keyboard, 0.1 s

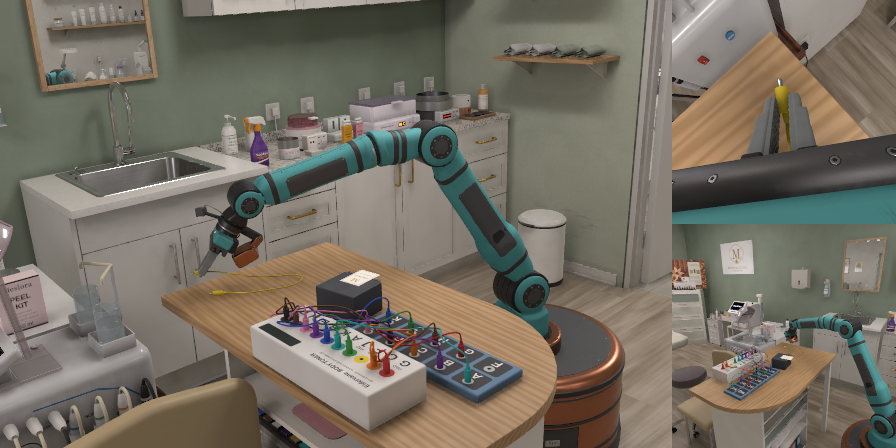R -393 678 1699, -58 81 -10, -16 0 99, 12. Base. Camera 740, -2 32 95, 100 6 0

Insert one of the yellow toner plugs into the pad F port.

> d7 r17 w2 e1 l1 x12
